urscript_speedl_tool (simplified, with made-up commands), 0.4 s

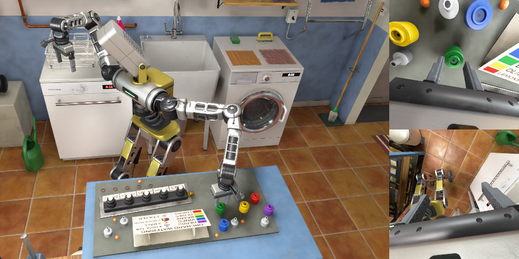R -574 898 1489, 0 100 0, -75 0 66, 110. L 223 1241 946, 0 100 0, -94 0 -35, 41. Base. Camera 1316, 5 65 76, 100 -8 0

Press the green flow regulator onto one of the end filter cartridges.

right: speedl(in_tool([0.000, 0.000, 0.000, 0.00, 0.00, 0.00]), a=5)
right: rq_move(0)
left: speedl(in_tool([-0.001, -0.001, 0.026, 0.00, 0.00, 0.00]), a=5)
left: rq_move(160)
set_base([0.000, 0.000, 0.000])
